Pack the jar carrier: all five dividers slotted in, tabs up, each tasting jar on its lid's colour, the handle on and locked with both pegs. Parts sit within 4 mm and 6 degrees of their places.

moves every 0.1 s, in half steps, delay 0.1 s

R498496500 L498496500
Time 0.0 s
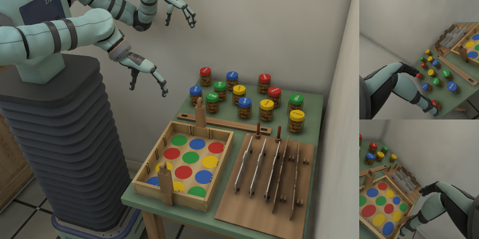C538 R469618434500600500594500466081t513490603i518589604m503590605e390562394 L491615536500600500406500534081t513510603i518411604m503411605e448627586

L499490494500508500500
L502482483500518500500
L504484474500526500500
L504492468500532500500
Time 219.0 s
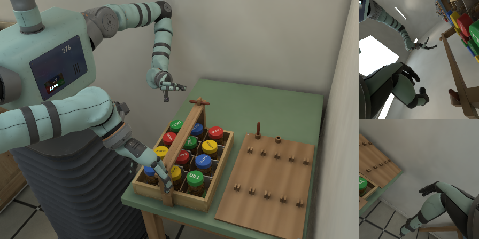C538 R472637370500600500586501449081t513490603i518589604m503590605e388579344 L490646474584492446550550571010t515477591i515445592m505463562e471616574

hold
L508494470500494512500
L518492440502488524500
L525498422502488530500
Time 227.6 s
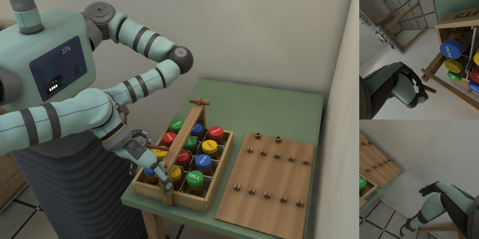C538 R472637370499600500586501449081t513490603i518589604m503590605e388579344 L465653413596518478527468591001t515473590i516454592m506463556e489624485

L430506493514522476500
L436510492514522476500
L464524490510518482500
L492536490506510490500
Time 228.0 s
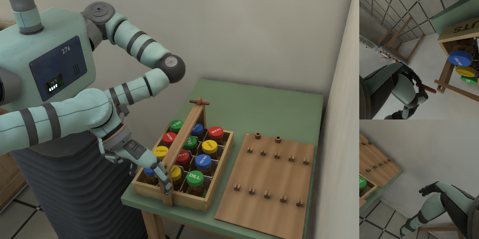C538 R472637369500600501586501449081t513490603i518589604m503590605e388579343 L451655410593504463534453581001t515473590i516454592m506463556e483626475

L514526490
L526506492e512468498
L518498496e512472498
Le506488500
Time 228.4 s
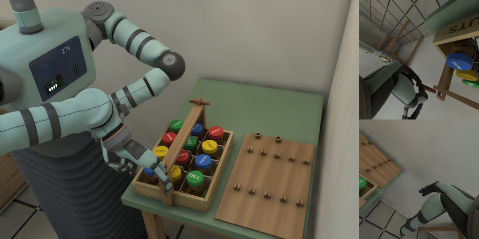C538 R472637369500600500586501449081t513490603i518589604m503590605e388579344 L454659407592501460535451580001t515473590i516454592m506463556e483623473

L498496502500502500500
hold
L500498504500500500500
hold
hold
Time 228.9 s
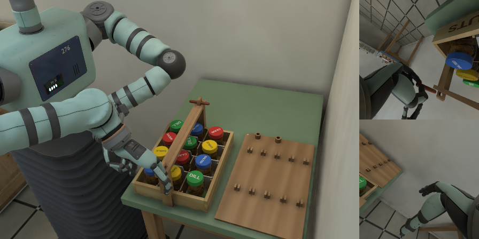C538 R472637369500600501586501449081t513490603i518589604m503590605e388579344 L454659407592502460536450579001t515473590i516454592m506463556e483621473

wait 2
Lt500497500i501503498
hold
L500496504
hold
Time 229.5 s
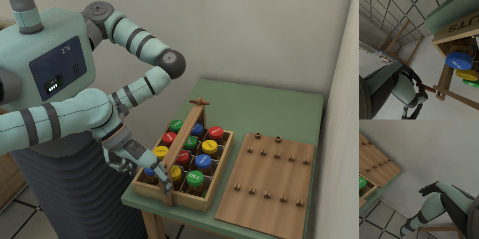C538 R472637370500600501586501449081t513490603i518589604m503590605e388579344 L454660407592502460536450579001t515473590i516454592m506463556e483621473

Lt499498499
hold
Lt500499499i500502499m500500501
L500498502
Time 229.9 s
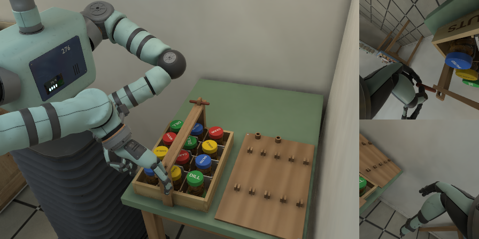C538 R472637369500600501586501449081t513490603i518589604m503590605e388579344 L455659407592502460536450579001t514473591i516454591m506463556e483621473

L508500500498502496500t501498499
L518500496498506490500t500497499i500503498
L520498494
L518498496t500496499m500500499
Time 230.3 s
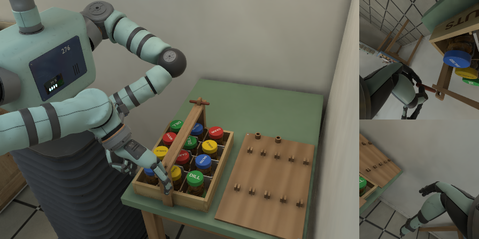C538 R472637369500600501586501449081t513490603i518589604m503590605e388579343 L457660406591498458535450579002t514473590i516454591m506463557e484619473

L516496496
L514496496498500500500
L512496498
L510496500
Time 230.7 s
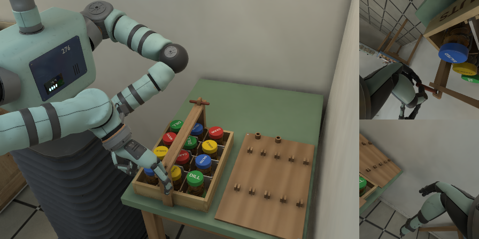C538 R472637370500600501586501449081t513490603i518589604m503590605e388579344 L461660405590497457536450579001t514472590i516454591m506463556e486616473

L508498500
L508498498
hold
hold
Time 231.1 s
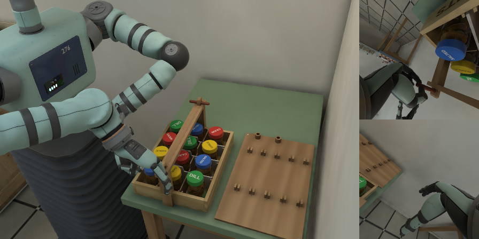C538 R472637370500600501586501449081t513490603i518589604m503590605e388579344 L463660404590497457536450579001t514472590i516454591m506463556e486615474

hold
hold
hold
L510498498
L522496494e506476498
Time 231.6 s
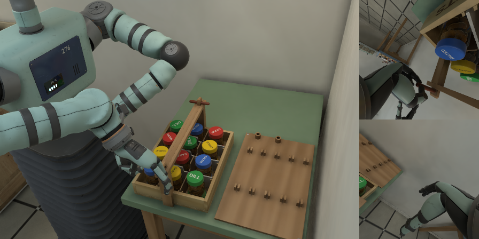C538 R472637370500600501586501449081t513490603i518589604m503590605e388579344 L463660404590497457536450579001t514472590i516454591m506463556e486614474

L526496494
L524498494
L522498494
L520496494t501498499i501503499
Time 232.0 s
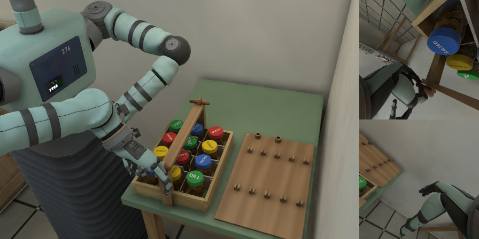C538 R472637369500600501586501449081t513490603i518589604m503590605e388579343 L469660402590497457536450579001t514472590i516454591m506463556e488610474

L512496498t500499500i500501500
Lt500501500i500499500
hold
Lt500502500i500498500
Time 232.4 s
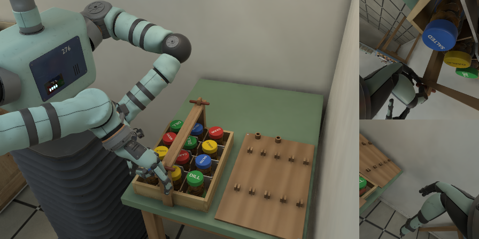C538 R472637370500600501586501449081t513490603i518589604m503590605e388579343 L471660401590497457536450579003t514473591i516453592m506463556e488609475

Lt500503500i500497500
Lt500505500i499493499m500500501
Lt500503500i499494500m500500503
Lt501500500m500500505
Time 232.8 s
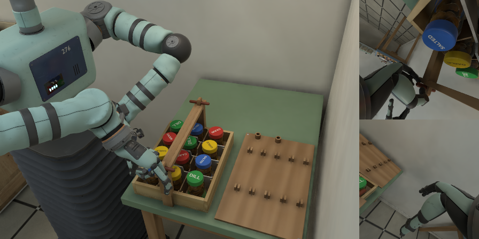C538 R472637370500600501586501449081t513490603i518589604m503590605e388579343 L471660401590497457536450579009t514477590i515448591m506463557e488609475

Lt500499500
Lt500499500i500499500m500500503
hold
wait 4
L476494510
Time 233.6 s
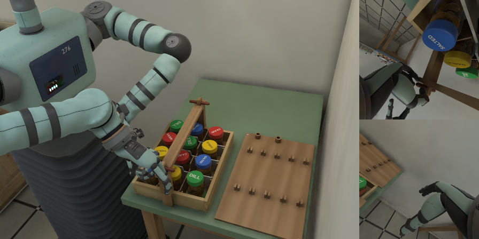C538 R472637370500600501586501449081t513490603i518589604m503590605e388579343 L471660401590497457536450579010t514477591i515445592m506463562e488609475

L454486520t500503500i500497500
L452464522t499508501i499492500e494508494
L454446520t498511501i498487500e498496494
L446450524t498515505i498484505e492514492
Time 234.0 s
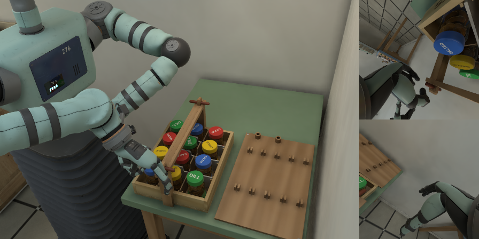C538 R472637370500600501586501449081t513490603i518589604m503590605e388579343 L464656404590497457536450579015t514480591i514442592m506463562e487611474

L438464526t499512505e482536490
L450484522e480540490
L468502514t500503501
L484504508
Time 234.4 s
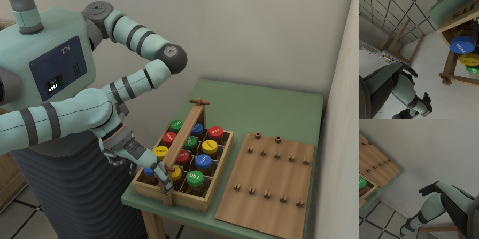C538 R472637369500600501586501449081t513490603i518589604m503590605e388579343 L452649408590497457536450579037t513494596i512426597m506463562e484617472

hold
hold
hold
hold
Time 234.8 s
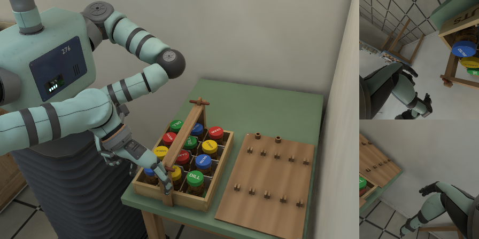C538 R472637369500600501586501449081t513490603i518589604m503590605e388579343 L450650409590497457536450579038t513495596i512426597m506463562e483620472

hold
hold
hold
hold
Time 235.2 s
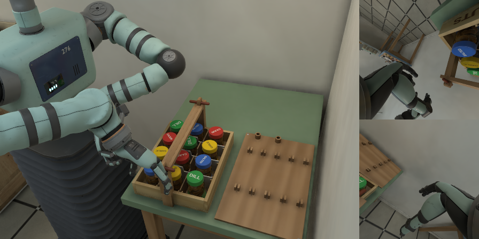C538 R472637370500600501586501449081t513490603i518589604m503590605e388579343 L450650409590497457536450579038t513495596i512426597m506463562e483620472

hold
hold
hold
hold
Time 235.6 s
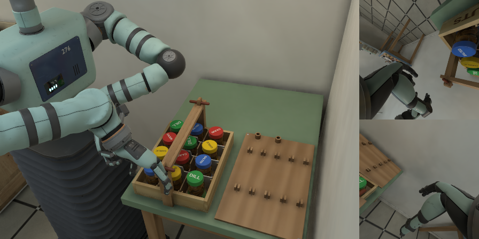C538 R472637369500600501586501449081t513490603i518589604m503590605e388579343 L450650409590497457536450579038t513495596i512426597m506463562e483620472

done
